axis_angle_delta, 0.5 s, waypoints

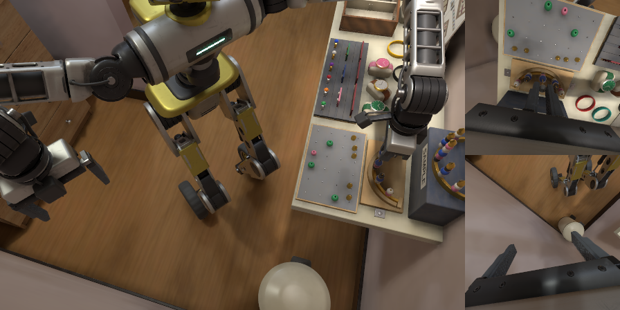R 252 -392 272, 0 0 -100, 0 100 0, 110. L 490 211 114, 0 0 -100, -63 78 0, 14. Base. Camera 627 -238 812, -43 20 -88, 56 82 -9

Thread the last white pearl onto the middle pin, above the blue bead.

left position: -0.1 0.0 -3.0; gripper: 1.1
base: 0.0 0.0 0.0
